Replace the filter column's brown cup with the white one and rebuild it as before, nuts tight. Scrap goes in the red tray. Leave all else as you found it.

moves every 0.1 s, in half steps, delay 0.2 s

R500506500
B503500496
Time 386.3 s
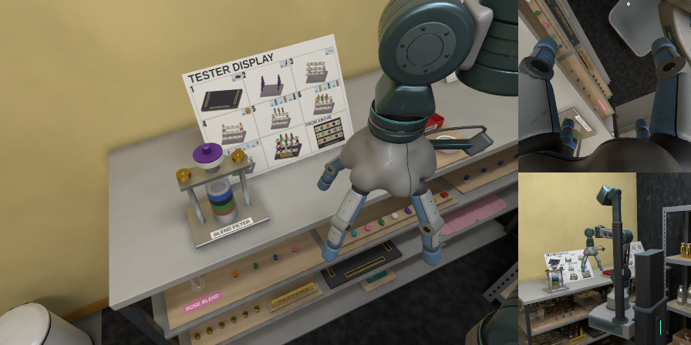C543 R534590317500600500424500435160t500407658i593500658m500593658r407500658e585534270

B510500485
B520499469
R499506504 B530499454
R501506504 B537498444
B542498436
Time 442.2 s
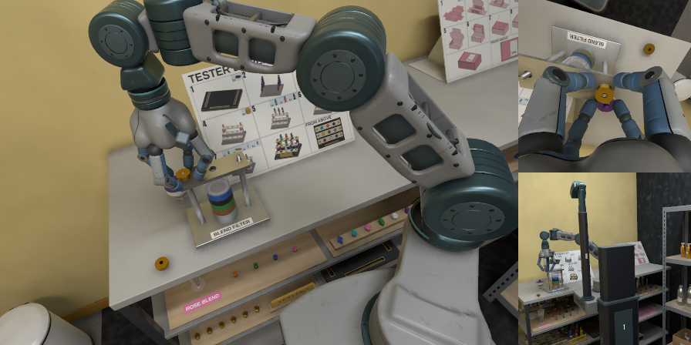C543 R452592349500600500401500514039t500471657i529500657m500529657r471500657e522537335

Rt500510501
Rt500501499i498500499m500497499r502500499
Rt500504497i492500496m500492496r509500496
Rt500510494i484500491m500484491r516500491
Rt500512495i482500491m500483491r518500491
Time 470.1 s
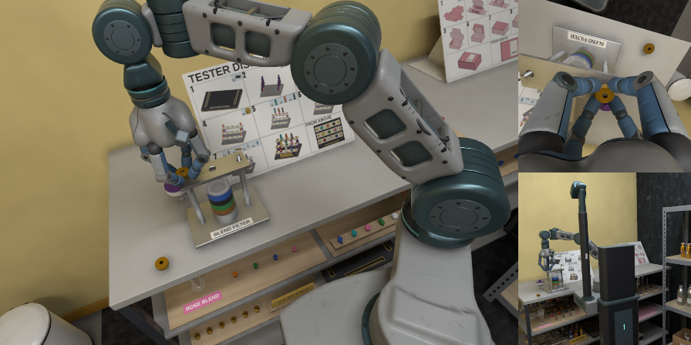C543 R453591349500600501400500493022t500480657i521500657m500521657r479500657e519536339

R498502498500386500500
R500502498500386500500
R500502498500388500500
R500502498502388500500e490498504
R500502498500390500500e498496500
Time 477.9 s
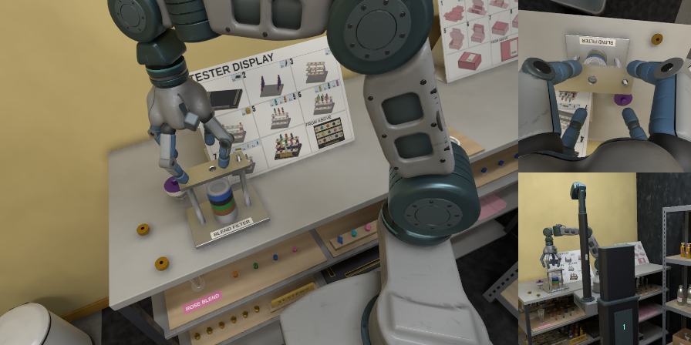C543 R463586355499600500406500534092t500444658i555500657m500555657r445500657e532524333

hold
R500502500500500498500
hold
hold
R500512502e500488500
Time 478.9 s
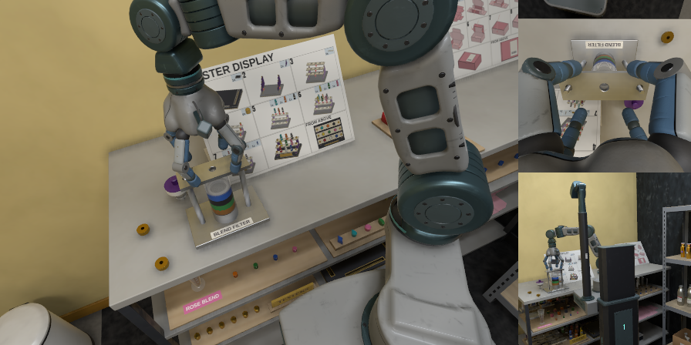C543 R466593355500600500407500537092t500444658i555500657m500555657r445500657e534523332

R500512500t500505499i493500499m500493499r507500499
R500506500t500500499i501500500m500501500r499500500
R500502500t500499500
Rt500506501i495500501m500495501r505500501
Rt500512500i488500500m500488500r512500500
Rt500512500m500488500
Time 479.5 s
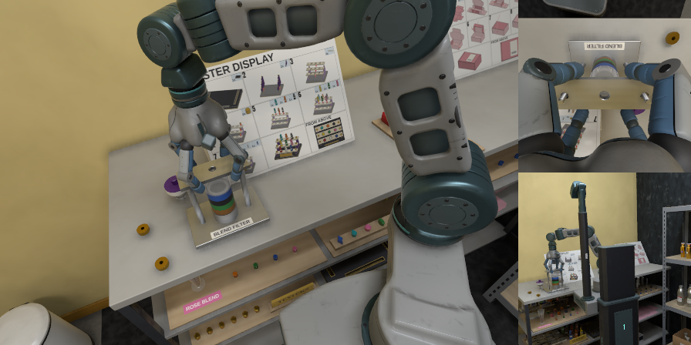C543 R466596355500600500407500537086t500447657i552500657m500552657r448500657e534524332

Rt500501499i496500499m500497499r503500499
Rt500504498i491500497m500490497r509500497
Rt500508497i485500496m500485495r515500496
R500500500
R500490500
R500478500m500487497
R500464500r513500497
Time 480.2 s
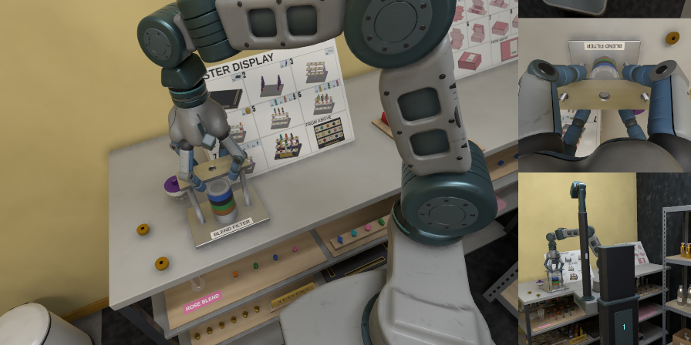C543 R466596355500600500407500537074t500453657i547500657m500546657r453500657e534524332

R500456500
R493460497500506500500
R482470491500516500500
R462482482500526500500
R447488473500530500500
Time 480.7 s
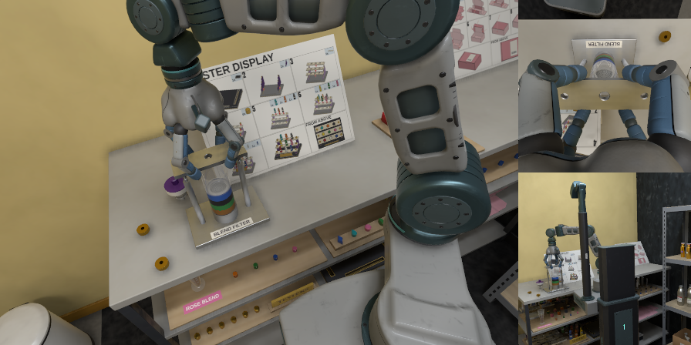C543 R465586355500600500409500541074t500453657i547500657m500546657r453500657e533523332

R433494465500534500500
R427500462500536500500
R425506462500536500500
R427512464500536500500e433526497
R435522466500536500500e440522492
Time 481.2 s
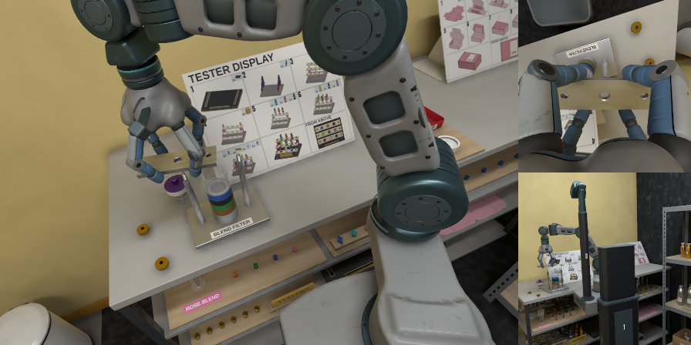C543 R448583347500600500425500566074t500453657i547500657m500546657r454500657e517526332

R444532471500536502500e450516490
R453540476500536502500e460512493
R460548480500536502500
R467556483500536502500
R473562486500536500500
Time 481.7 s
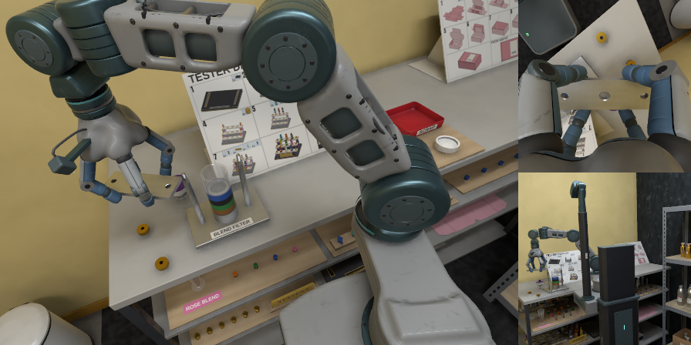C543 R433591339500600500451500587074t500453657i547500657m500546657r454500657e503531330

R480566489500536500500
R483570493500536502500
R489574494500536502500
R491578495500534500500
R493580495498534500500
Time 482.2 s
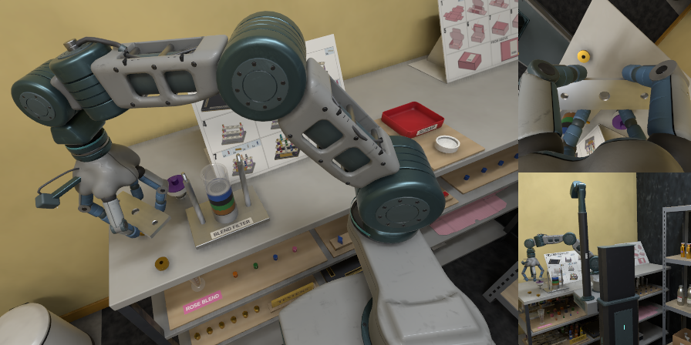C543 R426608336500600500483500599074t500453657i547500657m500546657r454500657e497536329

R495578497498532502500
R500564498500524502500
R500550500500516502500
R500534500
R502520502500502500500
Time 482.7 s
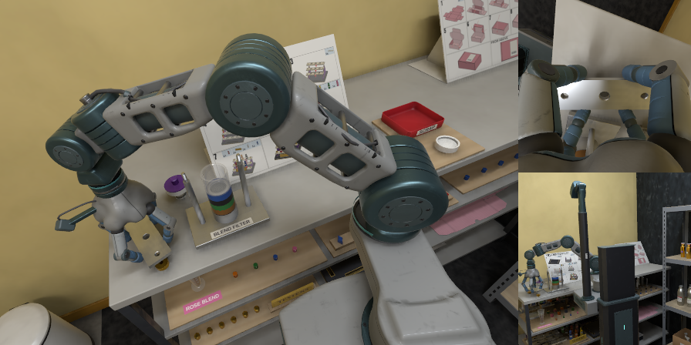C543 R425627335500600500510500599074t500453657i547500657m500546657r454500657e493541330

R502508500
R500504500
hold
hold
Rt500504500i493500499m500493499r507500499
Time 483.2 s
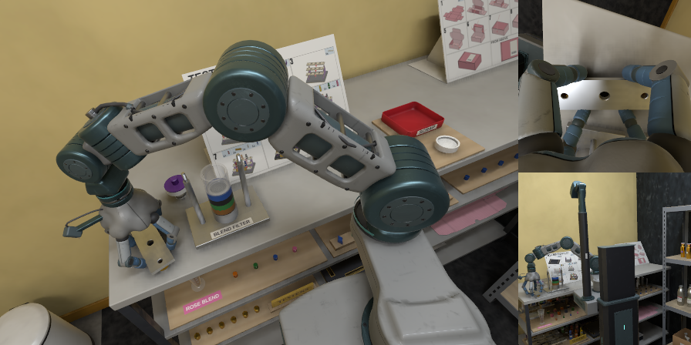C543 R425631335500600500512500599075t500453657i547500658m500547657r453500657e493542330

Rt500501500i499500500m500501500r499500500
Rt500498500i502500500m500502500r498500500
Rt500496500i504500500m500504500r496500500
Rt500491500i509500500m500508500r492500500
Rt500491500i509500500m500509500r491500500
Rt500495500i506500500m500506500r494500500
Rt500499500i502500500m500502500r498500500
R500496500
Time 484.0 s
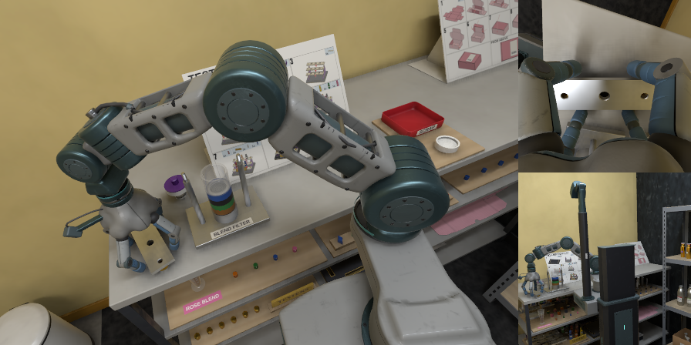C543 R425631335500600500512500599094t500443657i557500658m500556657r444500657e493542330

R500484500
R500468500500496500500t500510500i490500500m500490500r510500500
R500458500500492500500t500504500i495500500m500495500r505500500
R502448500500484500500t500503500m500496500r504500500
R502436502500474500500t500501500i499500500e514484500
